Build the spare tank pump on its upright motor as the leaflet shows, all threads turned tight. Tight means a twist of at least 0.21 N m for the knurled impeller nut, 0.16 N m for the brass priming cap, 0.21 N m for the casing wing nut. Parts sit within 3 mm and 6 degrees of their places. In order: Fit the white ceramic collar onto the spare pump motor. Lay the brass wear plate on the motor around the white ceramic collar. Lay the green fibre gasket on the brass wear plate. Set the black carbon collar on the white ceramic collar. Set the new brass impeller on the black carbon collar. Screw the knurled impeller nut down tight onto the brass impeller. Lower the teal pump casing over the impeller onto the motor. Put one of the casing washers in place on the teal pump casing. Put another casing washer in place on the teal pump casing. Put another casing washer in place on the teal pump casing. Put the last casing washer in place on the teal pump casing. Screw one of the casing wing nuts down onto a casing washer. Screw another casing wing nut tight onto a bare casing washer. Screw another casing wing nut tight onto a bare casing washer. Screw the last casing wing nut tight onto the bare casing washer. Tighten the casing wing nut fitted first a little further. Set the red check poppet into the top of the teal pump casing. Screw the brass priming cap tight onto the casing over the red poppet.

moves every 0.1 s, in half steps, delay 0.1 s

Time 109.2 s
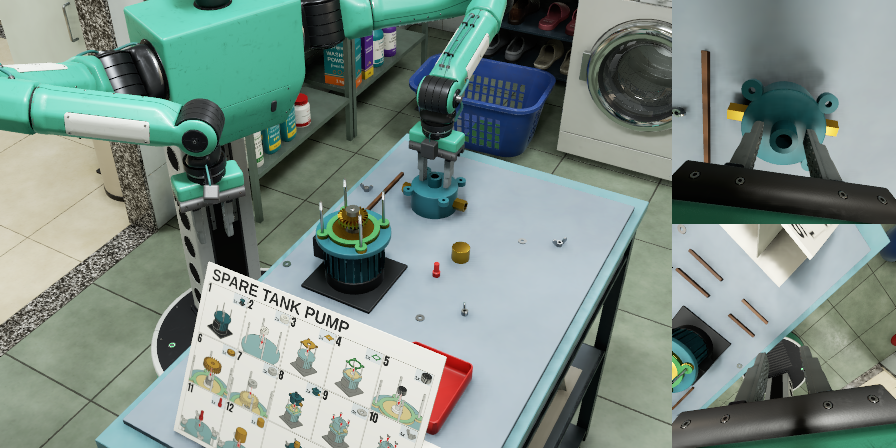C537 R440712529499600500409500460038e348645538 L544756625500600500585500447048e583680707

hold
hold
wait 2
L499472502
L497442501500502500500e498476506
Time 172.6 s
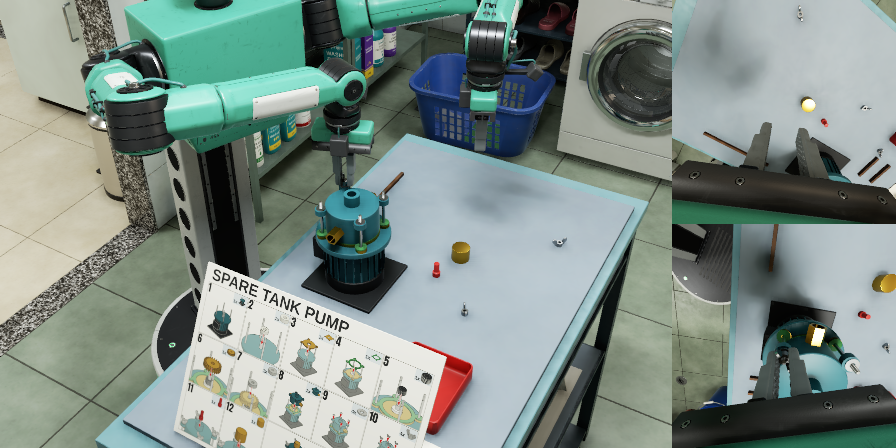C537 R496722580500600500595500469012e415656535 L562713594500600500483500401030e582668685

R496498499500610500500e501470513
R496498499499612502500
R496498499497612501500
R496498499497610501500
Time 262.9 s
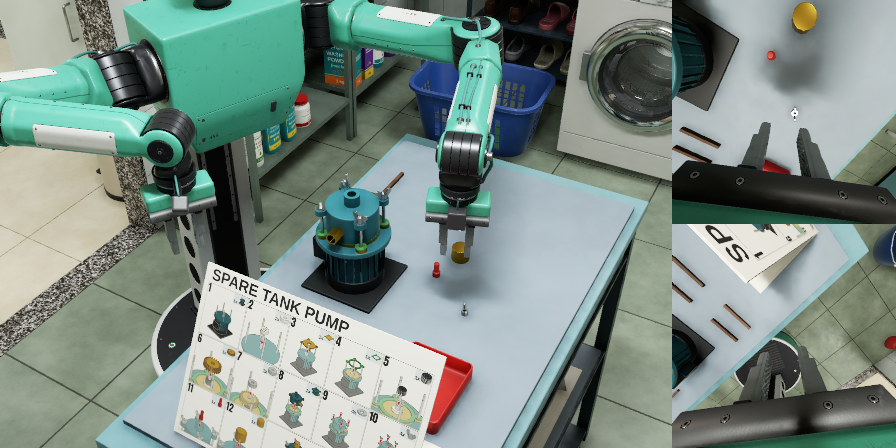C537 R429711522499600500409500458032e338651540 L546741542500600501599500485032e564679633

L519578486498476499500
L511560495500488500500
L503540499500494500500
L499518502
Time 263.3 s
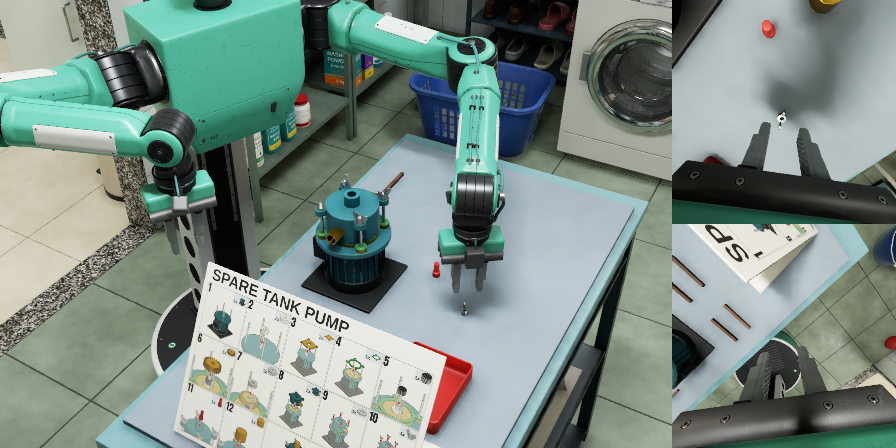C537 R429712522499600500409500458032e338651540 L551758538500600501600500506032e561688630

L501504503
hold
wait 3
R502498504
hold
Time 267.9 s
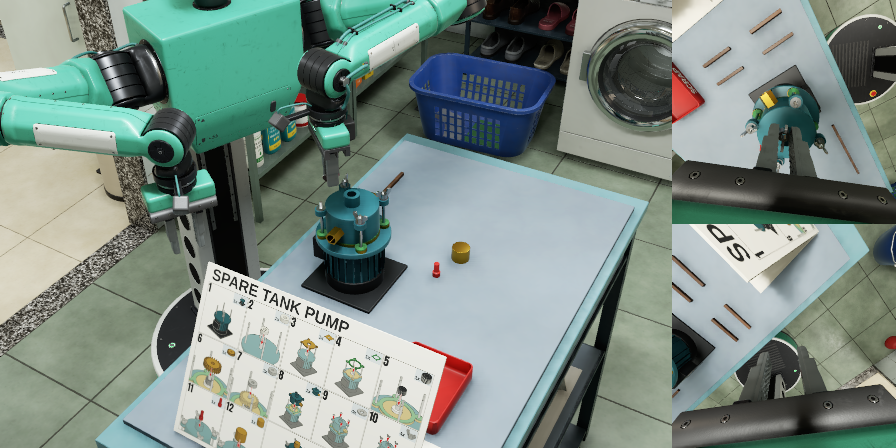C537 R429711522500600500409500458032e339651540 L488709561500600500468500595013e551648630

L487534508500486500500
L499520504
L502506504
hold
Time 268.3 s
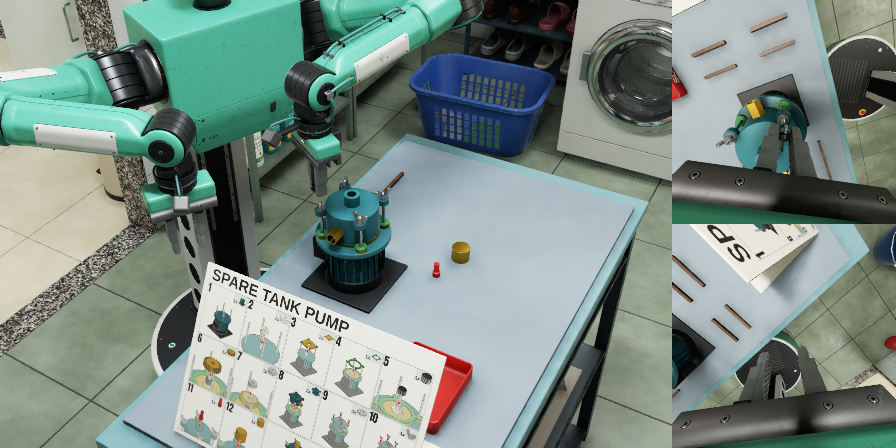C537 R429712522500600500409500458032e339651540 L483715563500600500455500589013e550650627

hold
L501512503
L502524501e501510496
L501526503e501510496
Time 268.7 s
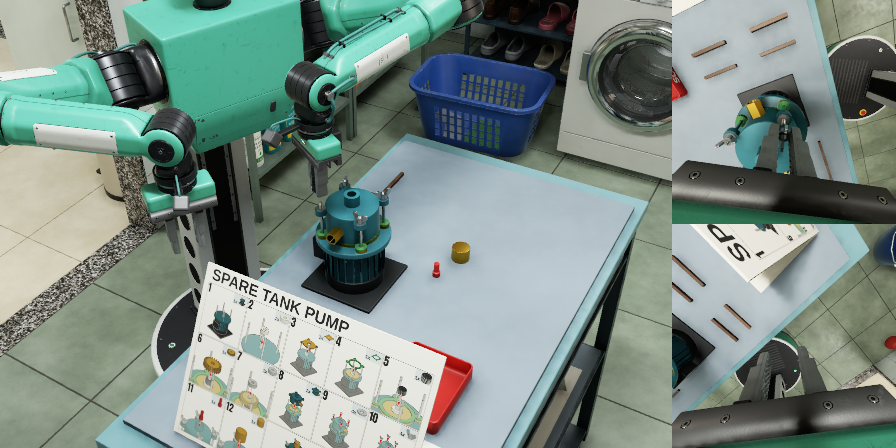C537 R429711522500600500409500458032e339651540 L483716563500600500455500589013e550650627

L501518503e501510496
L501514503e501510496
L501510503
L501506503
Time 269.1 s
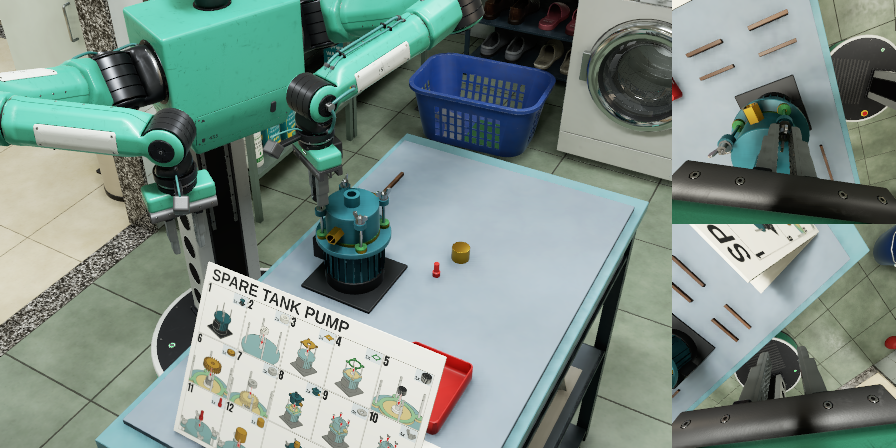C537 R429711522500600500409500458032e339651540 L484721562500600500455500589013e550652627

hold
hold
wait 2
L501504503
L501510503500508500500
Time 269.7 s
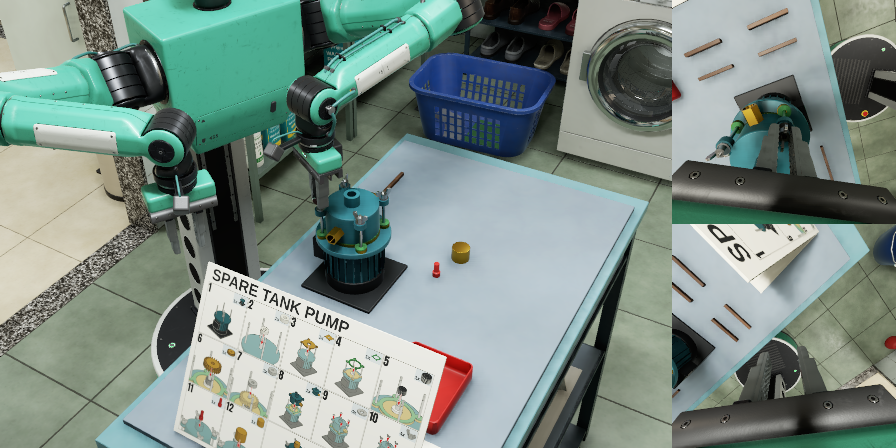C537 R429711522499600500409500458032e339651540 L484722562500600500455500589013e550652626

L501510503500544500500
L501502503500584500500
L501500503500604500500e508524496
L501500503500608500500
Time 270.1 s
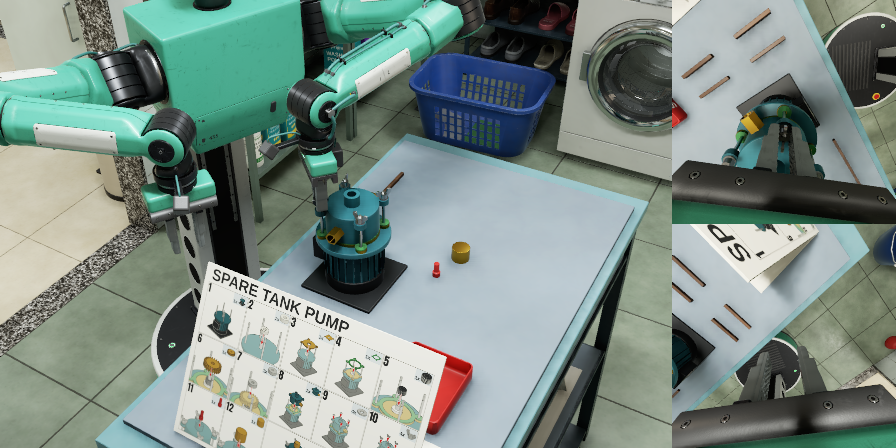C537 R429711522500600500409500458032e339651540 L484723563500600500483500599013e551656626

L501500503502608501500
L501500503502608501500e506528495
L501500503500610500500
L501500503500610500500
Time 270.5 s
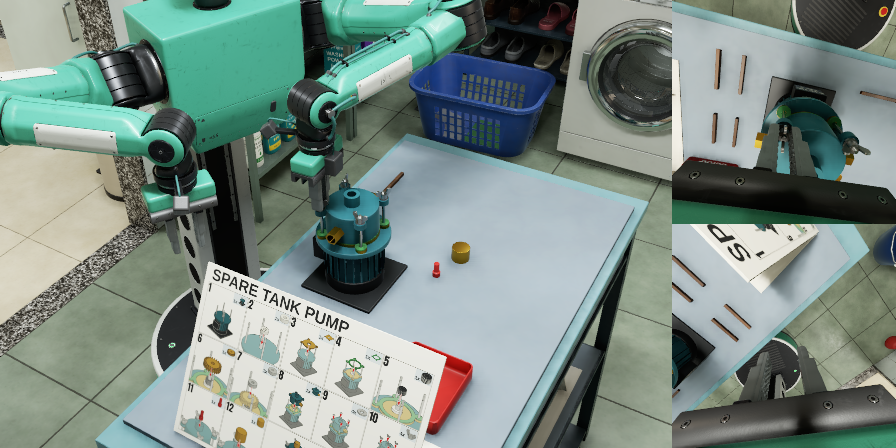C537 R429711522500600500409500458032e339651540 L484723563500600500558500582013e552660625

L501500503500610500500e503524495
L501500503500608500500
L499500502500608500500
L499500502500608500500e501520496
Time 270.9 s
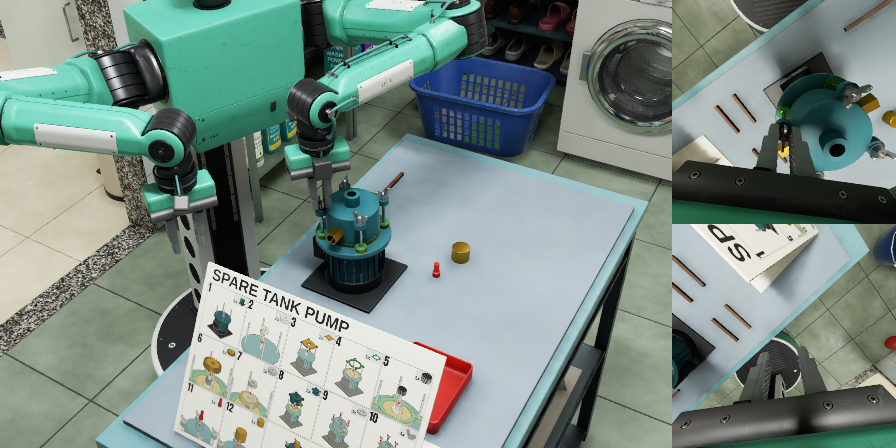C537 R429711522500600500409500458032e339651540 L484723563500600500599500516013e553665624

L499500502500610500500
L499500502500610500500
L499500502500608500500e501516496
L499500502500608500500
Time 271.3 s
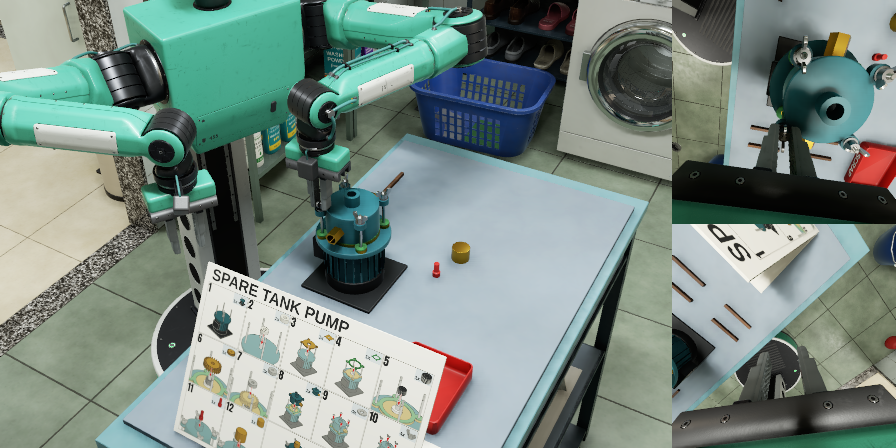C537 R429711522499600500409500458032e339651540 L484723563500600500586500449013e554669624

L501500503500608500500
L502500504500610500500e501514498
L501500503500610500500
L501500503500608500500
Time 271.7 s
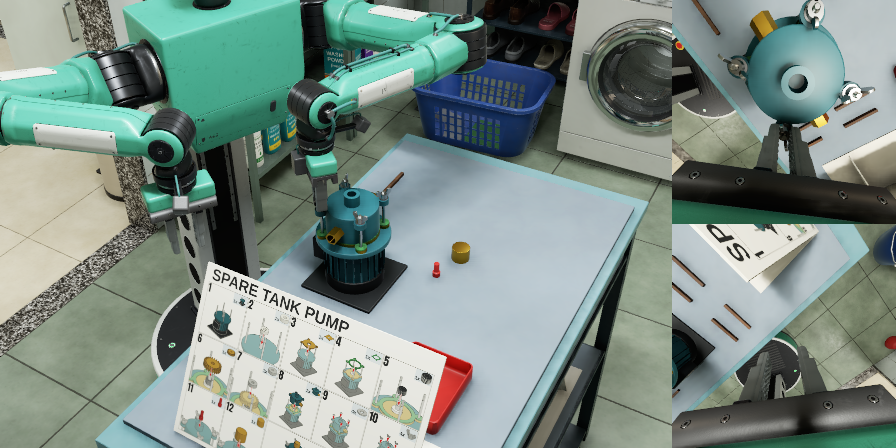C537 R429712522500600500409500458032e339651540 L483723563500600500515500401012e554672623

L501500503500608500500
L501500503500608500500e499512497
L502500501500608500500
L502500501500610500500
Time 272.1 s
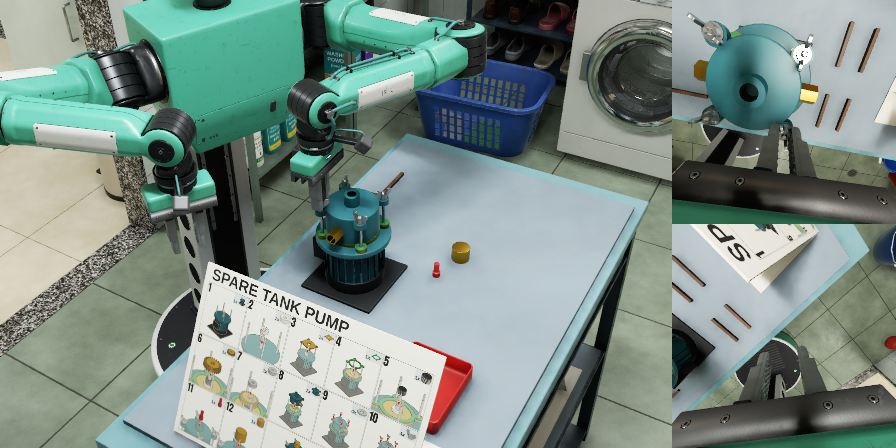C537 R429711522500600500409500458032e339651540 L483723563500600500441500419012e554674623

L502500501500610500500e498514496
L502500501500608500500
L502500501500608500500
L502500501500610500500e498512496
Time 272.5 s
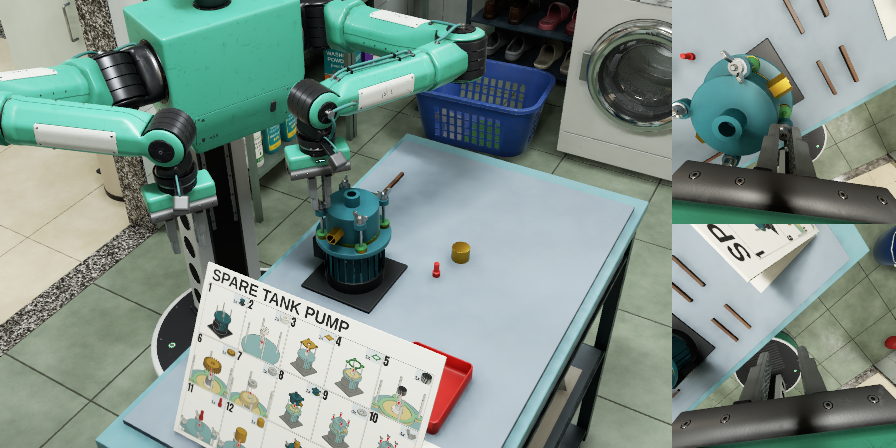C537 R429712522500600500409500458032e339651540 L484723563500600500403500475012e554677623

L499500502500610500500
L499500502500602500526e502504501
L499500502499564502500
L499500502499526502500
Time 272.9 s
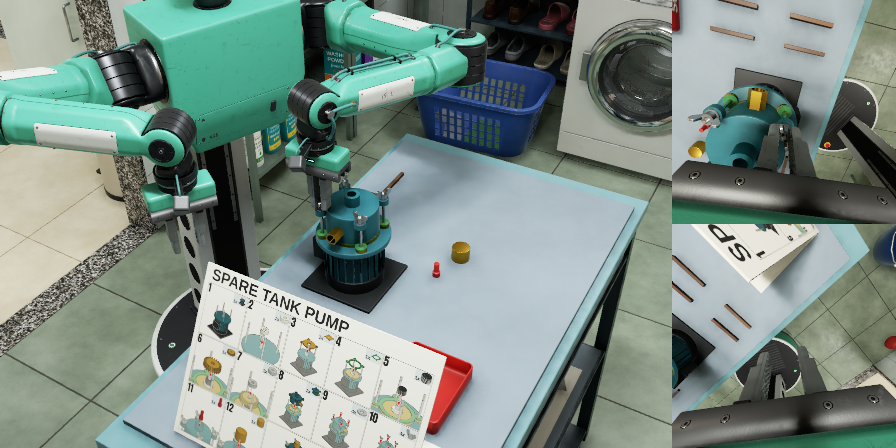C537 R429712522499600500409500458032e339651540 L484724563500600500419500558013e554678622

hold
L502498504500492500500
L502498504500454500500
L501498503500416500500
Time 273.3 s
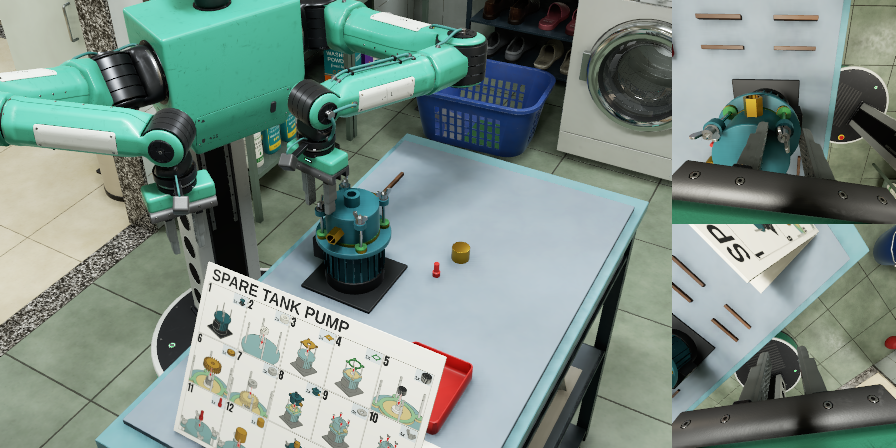C537 R429711522500600500409500458032e339651540 L484724562500600500425500566038e554679623

L501498503500396500500
L501498503500390500500e497490498
L501498503498390499500
L501496503498390499500e501484503
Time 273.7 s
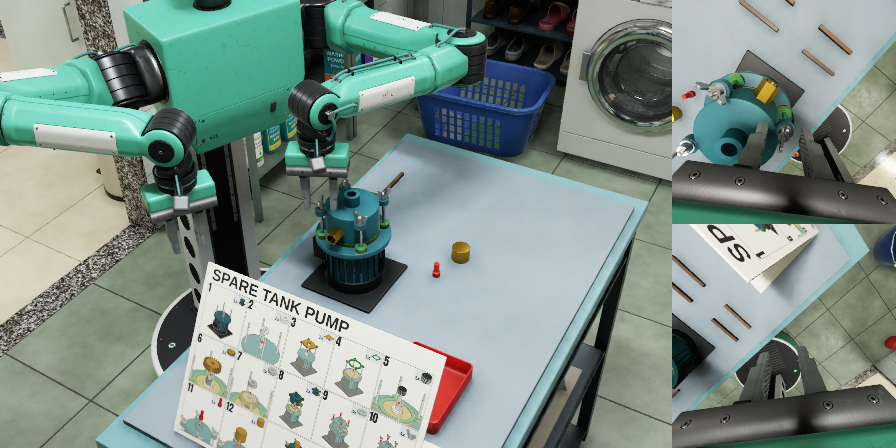C537 R429711522500600500409500458032e339651540 L484724562500600500400500503038e554678623

L499498504500390500500
L501496503500390500500
L501498503500390500500e498492499
L501498503500390500500
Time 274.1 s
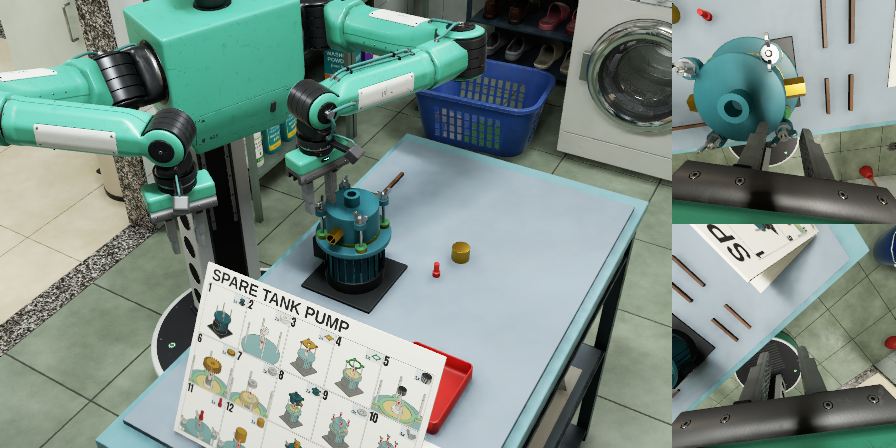C537 R429711522500600500409500458032e339651540 L484724562500600500428500431038e554675623

L501498503500390500500e499486502
L501498503498392499500
L501496503498392499500
L499498504499390502500e499486502
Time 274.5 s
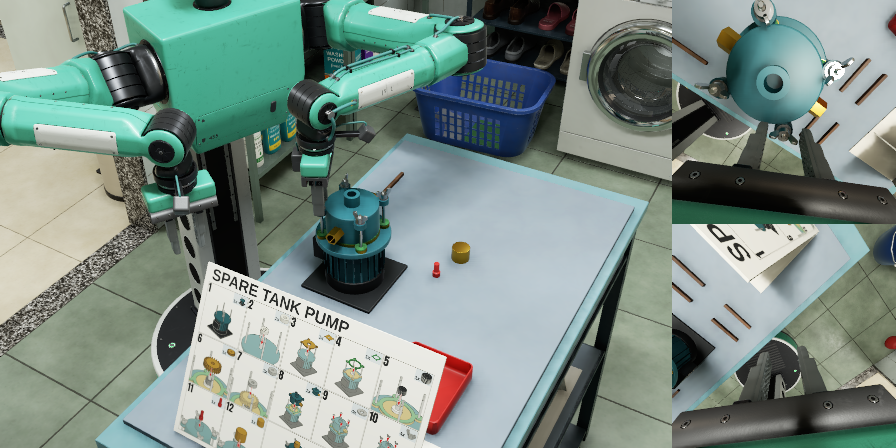C537 R429712522499600500409500458032e339651540 L484724562500600500499500400038e554672623

L501498503499390502500
L502498504500390500500
L501498503500390500500e497486501
L501498503500390500500
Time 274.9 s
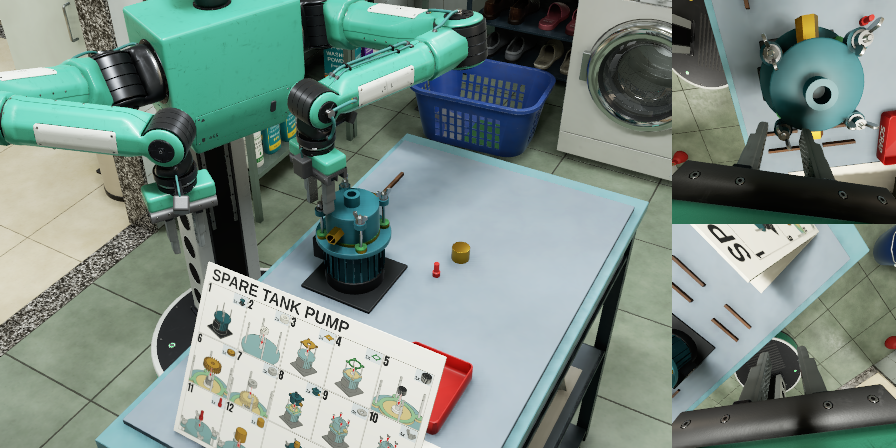C537 R429711522500600500409500458032e339651540 L484723563500600500571500429038e554669624

L501496503500390500500
L499498504500390500500e496482502
L501498503498390499500
L501496503497392501500
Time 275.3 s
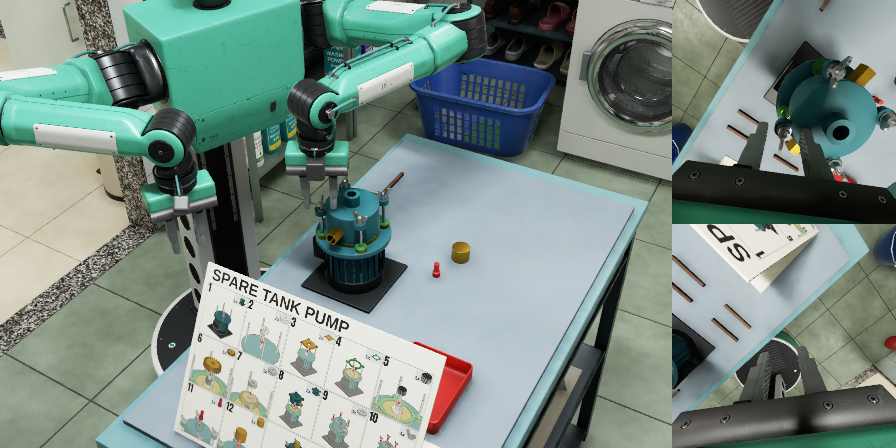C537 R429712522499600500409500458032e339651540 L484723563500600501600500501038e553665624

L501496503499390502500e498484503
L502498504499390502500
L501498503500390500500
L499498504500390500500e493476503
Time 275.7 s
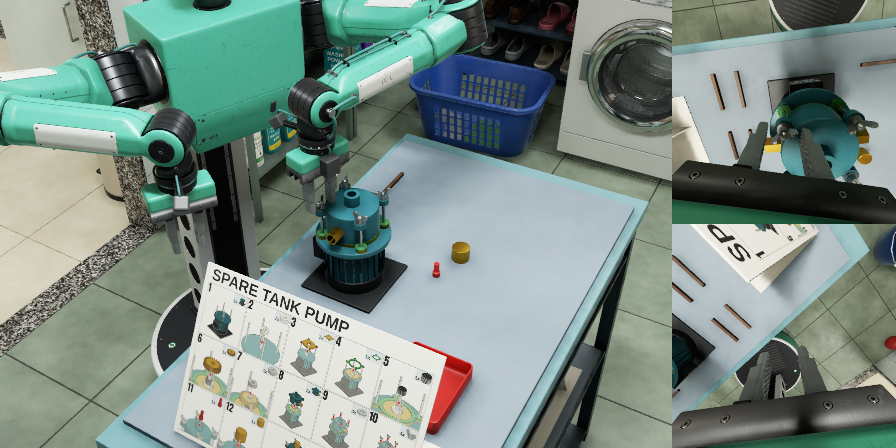C537 R429711522499600500409500458032e339651540 L484723562500600500569500572038e553661625

L499496502500392500500
L501498503500392500500
L501498503499390502500e493478503
L501498503497398501500
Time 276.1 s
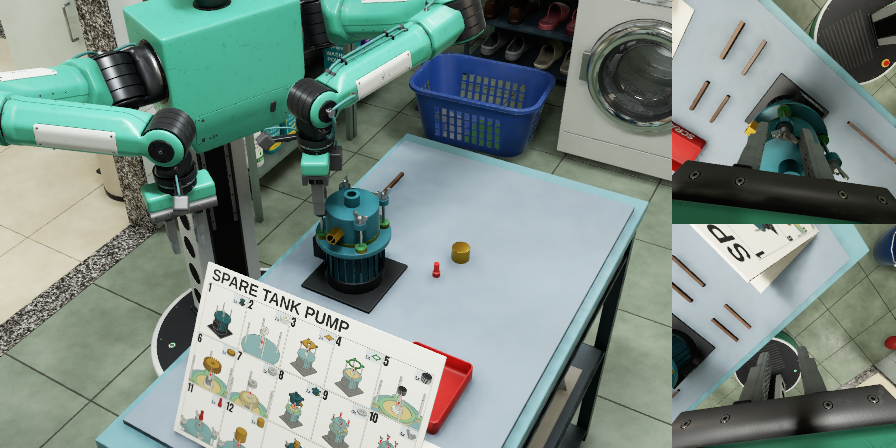C537 R429711522500600500409500458032e339651540 L484723562500600501497499600038e551656626

L501496503498434499500
hold
L501498503500496500500
L501498503500500500469
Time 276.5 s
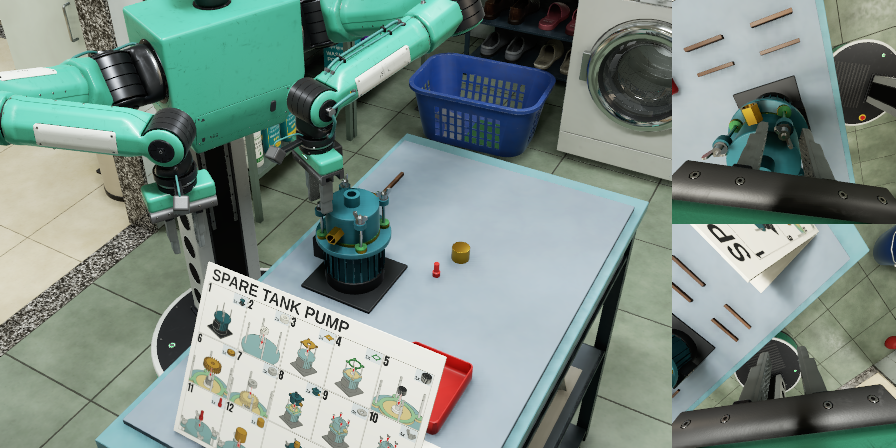C537 R429711522499600500409500458032e339650540 L484723562500600500450500587038e550653626

hold
hold
hold
hold
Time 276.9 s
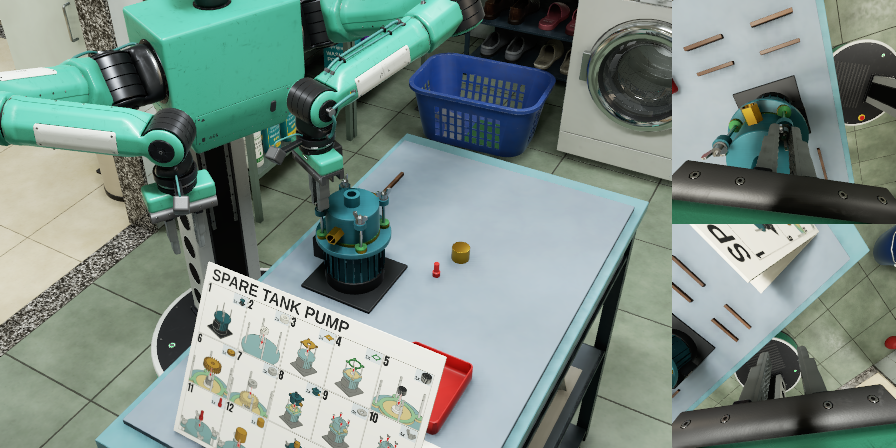C537 R429711522499600500409500458032e339651540 L484723562500600500450500587012e550653626

hold
L501498503500546500500
L501498503500590500500e508526496
L501498503500608500500
L501498503500608500500e508528496
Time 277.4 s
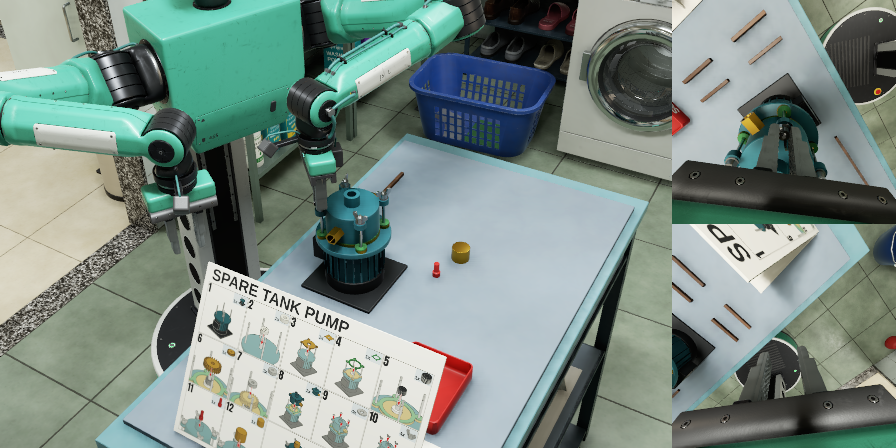C537 R429712522500600500409500458032e339651540 L484723563500600500489500599012e551655626

L501498503500610500500
L501498503500610500500e505522496
L501498503502610501500
L501498503500608500500
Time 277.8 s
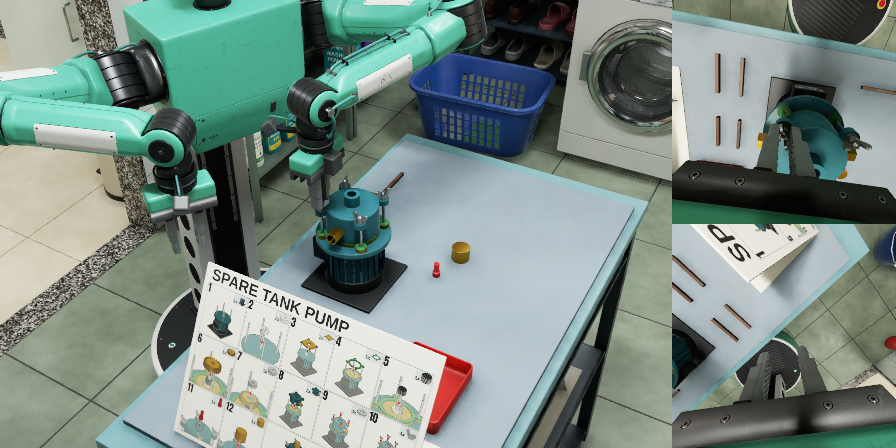C537 R429711522500600500409500458032e339651540 L484723563500600500563500578012e552660625

L501498503500610500500e503522495
L501498503500610500500
L501500503500610500500
L501500503500610500500e501520496
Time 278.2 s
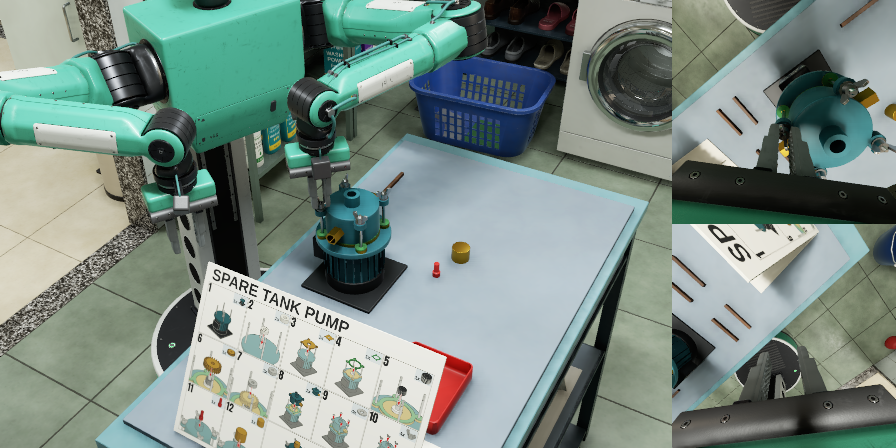C537 R429711522500600500409500458032e339650540 L484723563500600500600500510012e553665625

L501500503500610500500
L501500503500610500500
L499500502500610500500e499516494
L499500502501610498500
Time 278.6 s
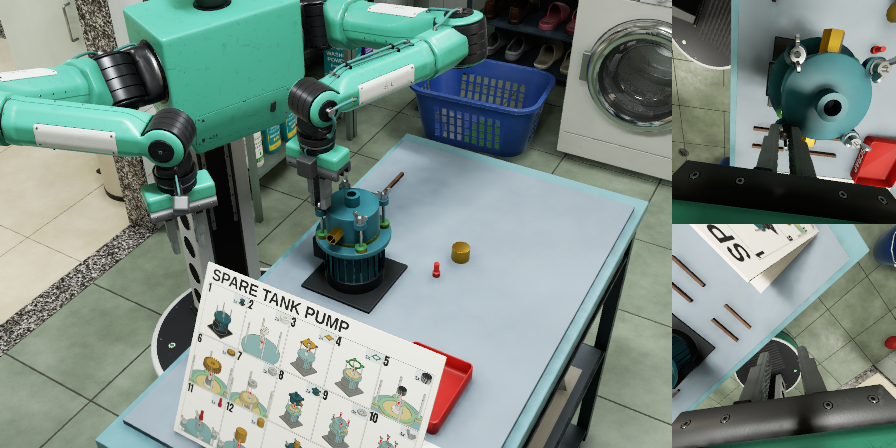C537 R429711522500600500409500458032e339651540 L484723563500600500576500436012e554669624

L499500502501610498500
L499500502500610500500
L501500503502610501500e501514498
L501500503500610500500
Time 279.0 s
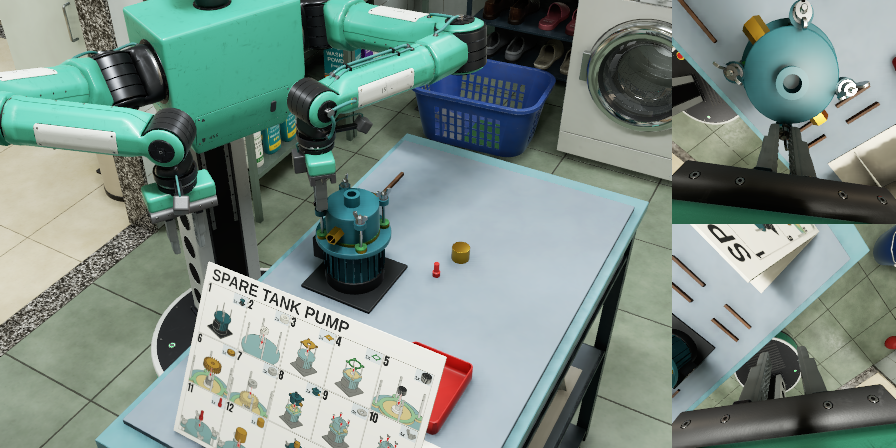C537 R429711522499600500409500458032e339651540 L484723563501600500508500400012e554672623

L501500503500610500500
L499500504500610500500e501514498
L499500504502610501500
L499500504502610501500
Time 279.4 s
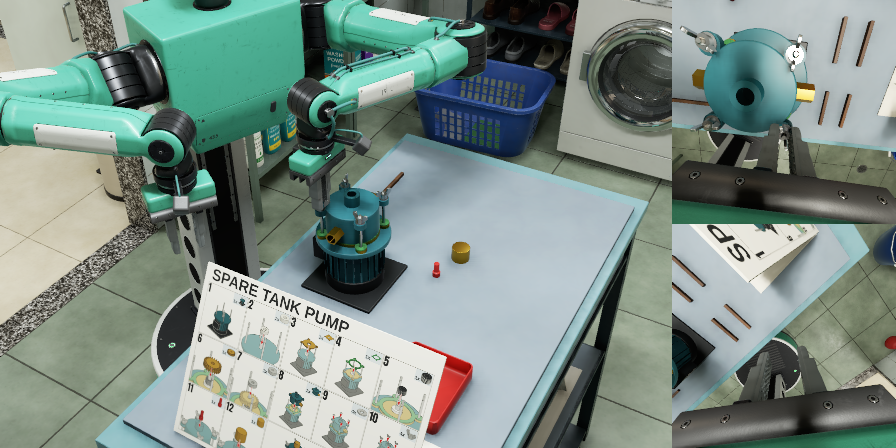C537 R429711522500600500409500458032e339651540 L484723562501600500434500425012e554674623

L499500504500610500500e499512497
L499500504500610500500
L499500504500610500500
L499500504502610501500
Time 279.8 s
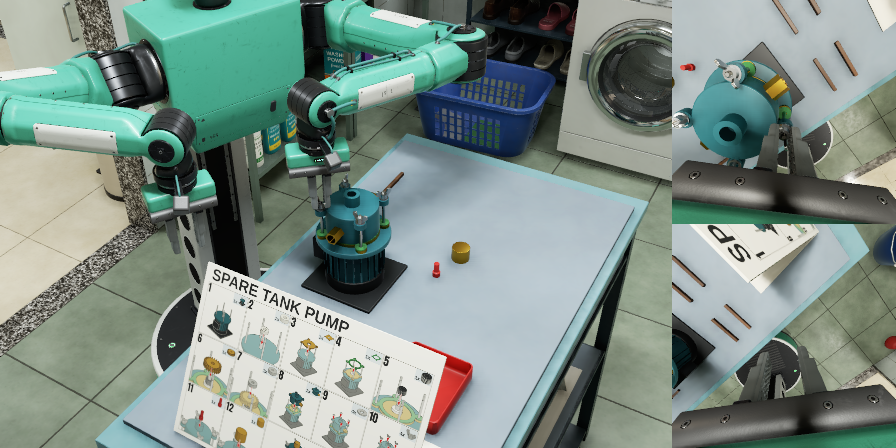C537 R429711522500600500409500458032e339650540 L484723562500600500400500495012e554676623

L499500504502610501500e500506500
L501500506500602500526
L502500504500566500500
L501498503
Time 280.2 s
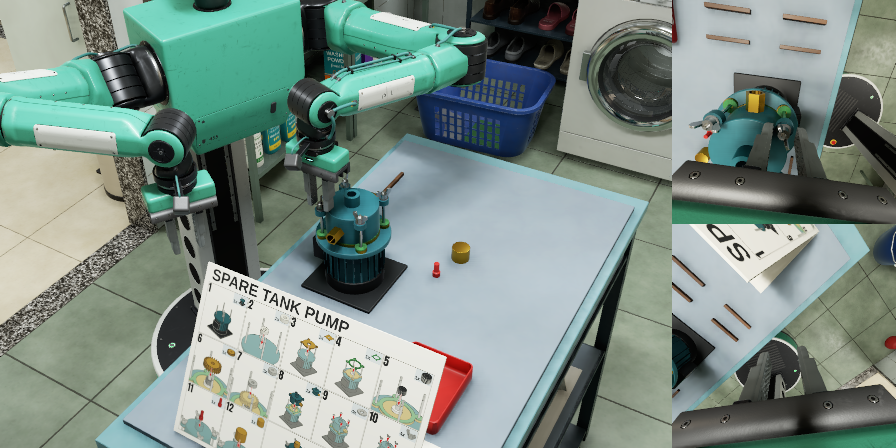C537 R429712522500600500409500458032e339651540 L484723563500600500423500563036e554678623

hold
L501498503500492500500
L501498503500456500500
L501498503500416500500
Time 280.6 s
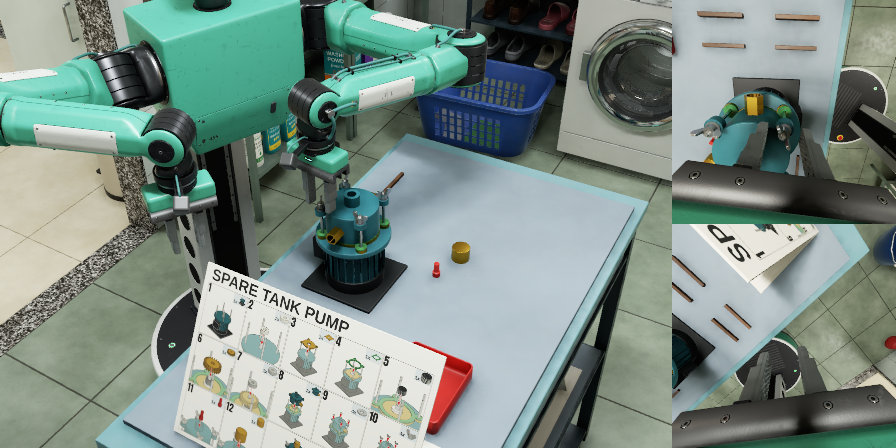C537 R429711522500600500409500458032e339651540 L484723563500600500422500563038e554679623

L501498503500394500500
L501498503498390499500e498490499
L501498503498390499500
L501498503500390500500e502484504
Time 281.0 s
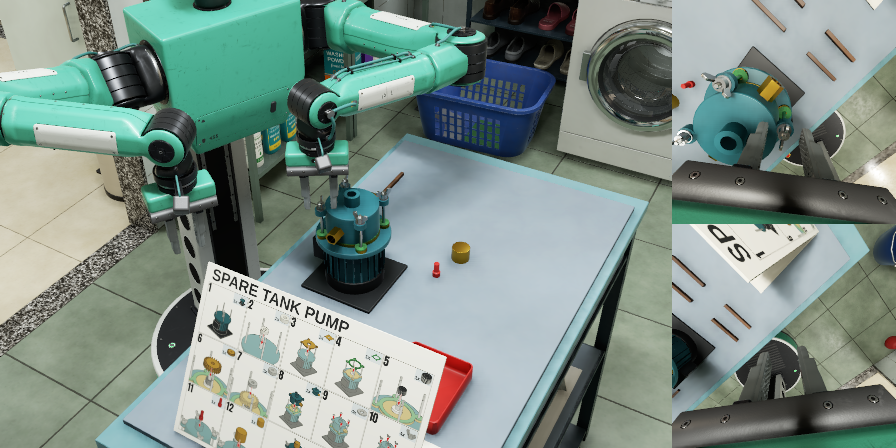C537 R429711522499600500409500458032e339651540 L484723562500600500400500493038e554678623

L502500504499390502500
L501496503498390499500
L499496504500392500500
L501498503500392500500e499486502
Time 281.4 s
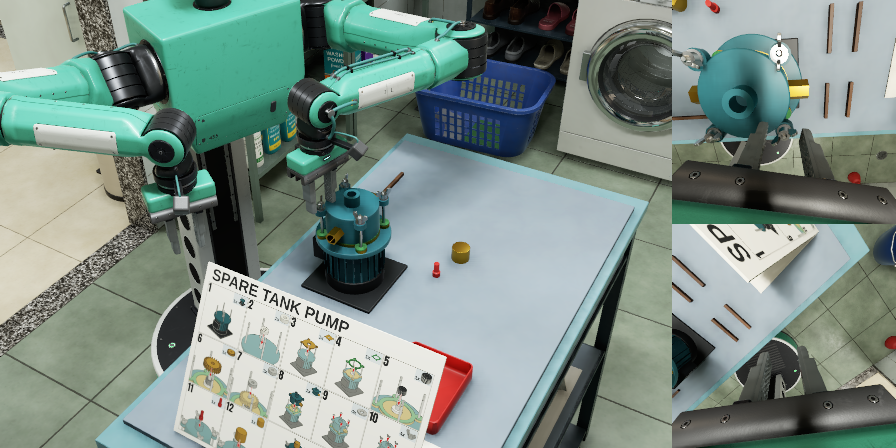C537 R429711522499600500409500458032e339651540 L484723563500600500435500424038e554675623

L501500503500390500500
L501498503500390500500
L501498503500390500500
L501498503498390499500e499486502
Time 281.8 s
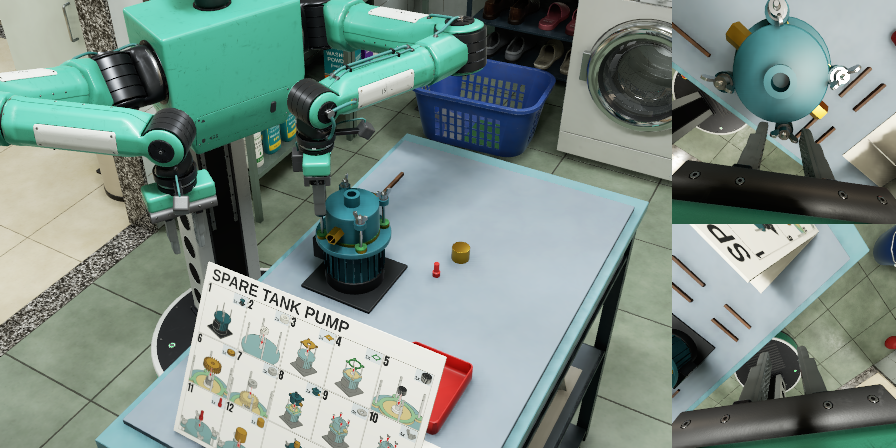C537 R429711522500600500409500458032e339651540 L484723563500600500499501400038e554672623

L501498503498390499500
L499498504499390502500
L501498503499390502500e499486502
L501498503500390500500
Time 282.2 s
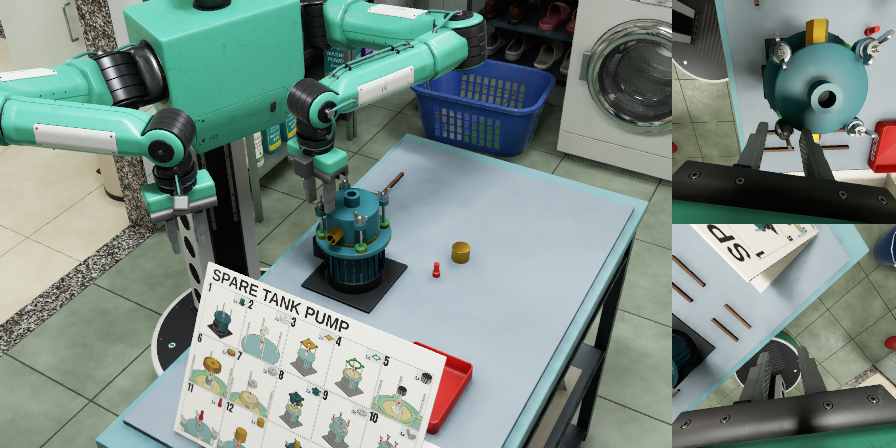C537 R429711522500600500409500458032e339651540 L484723563500600500577500437038e554670624

L501498503500390500500
L499498504500392500500e496482502
L501498503500392500500
L501498503500390500500
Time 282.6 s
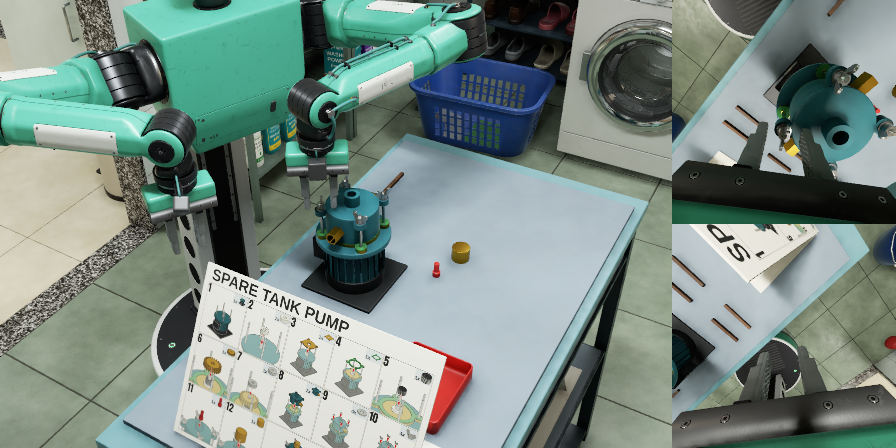C537 R429712522499600500409500458032e339651540 L484723563500600501599500511038e553666624

L501498503499390502500e498484503
L501498503497390501500
L501498503498390499500
L501498503500390500500e494480501
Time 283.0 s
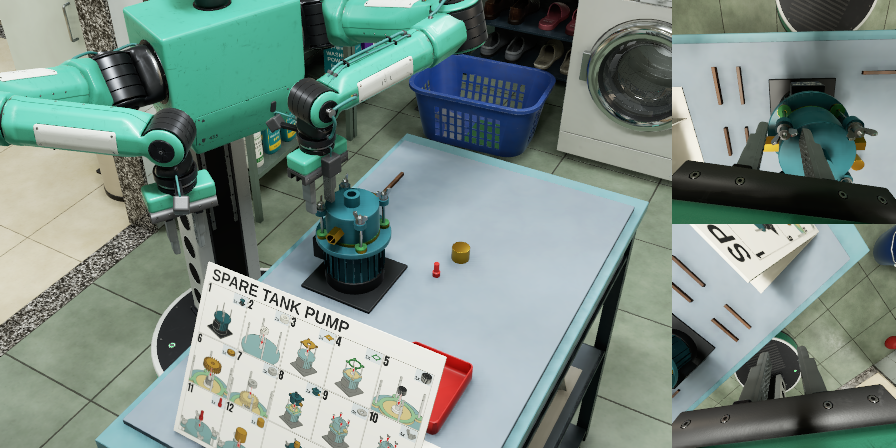C537 R429711522499600500409500458032e339651540 L484723563500600500562500579038e553662625

L501498503500390500500
L501498503499390502500
L501498503499392502500e492476504
L501496503500398500500
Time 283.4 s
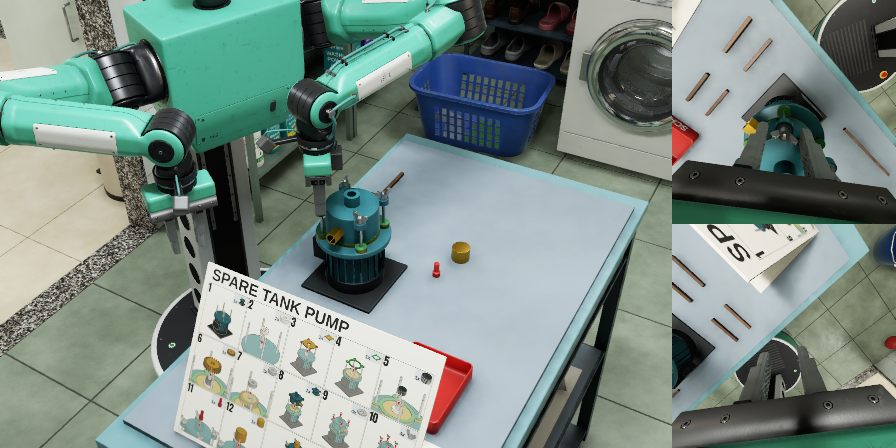C537 R429712522499600500409500458032e339650540 L484723562500600500487500599038e552657626

L499498504500434500500
hold
L502498504498496499500
L503498502498500499469
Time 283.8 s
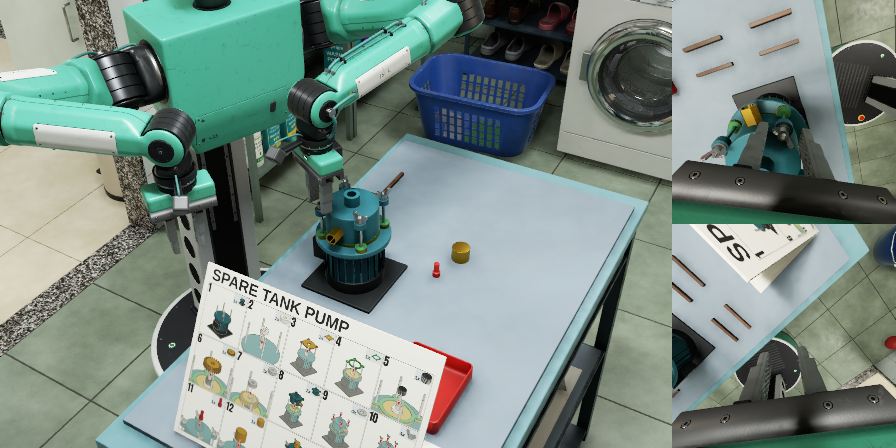C537 R429711522500600500409500458032e339651540 L483723563500600500450500587038e550654626

L501498503
hold
hold
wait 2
L501498503500544500500
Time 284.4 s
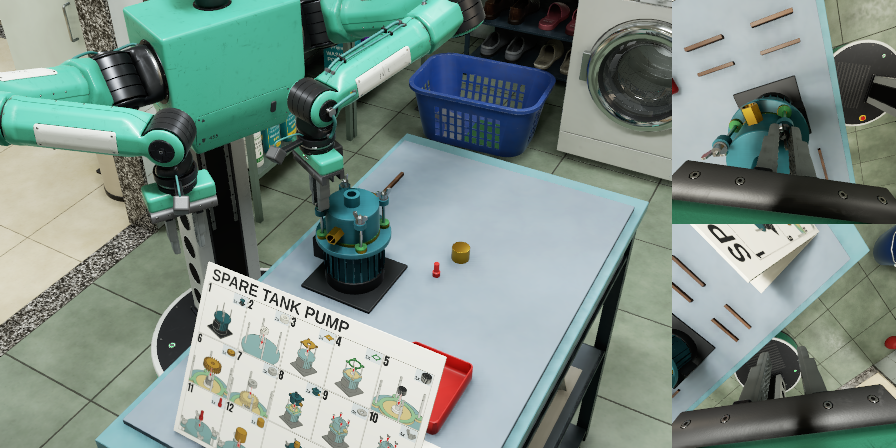C537 R429711522499600500409500458032e339651540 L484723563500600500450500587012e550653626

L501498503500588500500
L501498503502608501500e506530492
L501498503502610501500
L501498503500610500500e505526493
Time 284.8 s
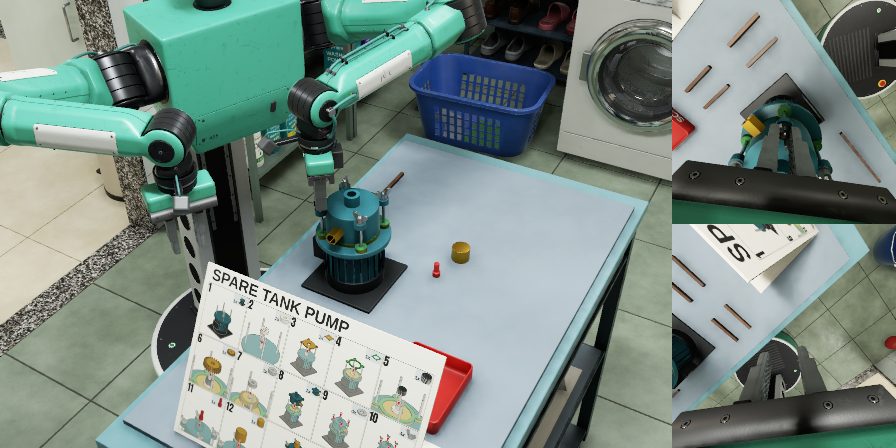C537 R429711522500600500409500458032e339651540 L484723563500600500498500600012e552657626

L501500503500610500500
L501500503500610500500e503522495
L501500503500610500500
L501500503500610500500
